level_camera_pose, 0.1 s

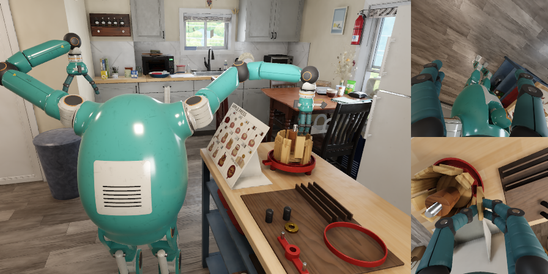R 413 382 1066, 0 100 -1, -10 -1 -100, 4, tips 0 -9 145, 12 11 146, -12 11 146. L -591 267 1256, 0 100 0, 76 0 65, 126, tips 0 75 145, 12 -74 147, -12 -74 147. Base. Camera 605, 0 36 93, 100 -1 0
R603596517500600499490499400004t500500500i500500500m500500500 L352567564500600500576500565126t500500500i500500500m500500500 B500500500

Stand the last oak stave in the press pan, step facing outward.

R603599519500600499494499400000t500527483i500477489m500479489
